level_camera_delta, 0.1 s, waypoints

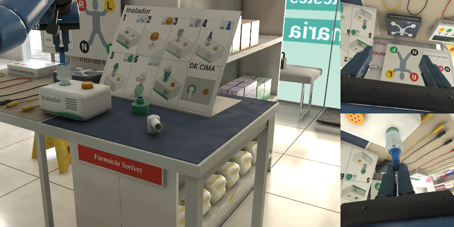R -286 167 1056, -15 82 55, -96 1 -27, 10. L -398 54 1208, 35 82 45, -79 0 61, 94. Camera 349, 0 32 95, 100 0 0

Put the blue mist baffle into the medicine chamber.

R500519500500499500490 L500500499
